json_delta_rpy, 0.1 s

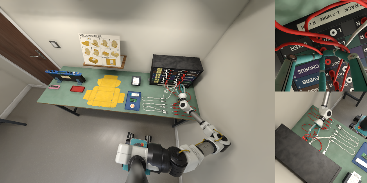R 767 -400 949, 99 2 -13, 9 64 76, 1, tips 0 -3 200, 11 5 200, -1 5 200. Base. Camera 72 -1 1860, 50 9 -86, 16 -99 -1

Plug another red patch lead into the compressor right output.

{"arm": {"position": {"x": 4.4, "y": -0.1, "z": -0.3}}}
